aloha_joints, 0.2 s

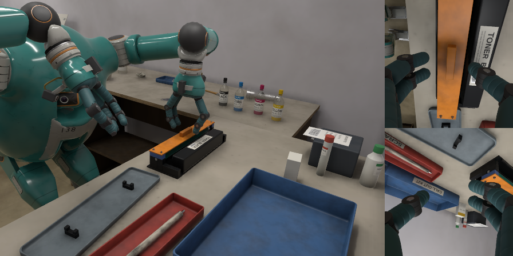R joints 117 92 -58 134 -96 75 126, 503 -189 153, 57 19 -80, -56 80 -21, 50, tips 0 -34 145, 12 33 147, -12 33 147. L joints 126 48 -71 89 102 -98 -109, 527 50 81, -4 0 -100, 100 1 -4, 49, tips 0 34 145, 12 -33 147, -12 -32 146. Torso joints 312. Camera 910 -567 379, -47 79 -39, 85 52 5
[2.195, 0.839, -1.247, 1.558, 1.775, -1.716, -1.906, 0.39, 0.000, 0.034, 0.145, 0.012, -0.033, 0.147, -0.012, -0.032, 0.146, 2.045, 1.608, -1.011, 2.341, -1.671, 1.313, 2.197, 0.40, 0.000, -0.034, 0.145, 0.012, 0.033, 0.147, -0.012, 0.033, 0.147, 0.312]

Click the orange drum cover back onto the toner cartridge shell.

[2.213, 0.878, -1.226, 1.618, 1.768, -1.718, -1.877, 0.39, 0.000, 0.034, 0.146, 0.012, -0.032, 0.146, -0.012, -0.033, 0.146, 2.045, 1.608, -1.011, 2.341, -1.671, 1.313, 2.197, 0.40, 0.000, -0.034, 0.145, 0.012, 0.033, 0.147, -0.012, 0.033, 0.147, 0.312]
